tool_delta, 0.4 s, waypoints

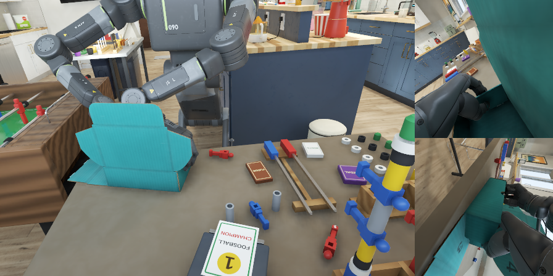R -295 409 604, -14 51 -85, 99 -1 -17, 0, tips 12 44 120, 24 56 124, 4 55 123, -10 43 56, -22 41 51. L -93 404 576, 11 96 -25, -97 16 20, 5, tips 15 -37 123, 23 -58 124, 6 -57 123, -10 -44 56, -22 -42 51. Base. Camera 450, -3 48 87, 100 5 0

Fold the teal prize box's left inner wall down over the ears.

R512498505501501498500t508522489i497484493m501489494r500500500l501499500 L496510513500500499501t500501500i499500500m499500500r500500501l501500501 B500500500
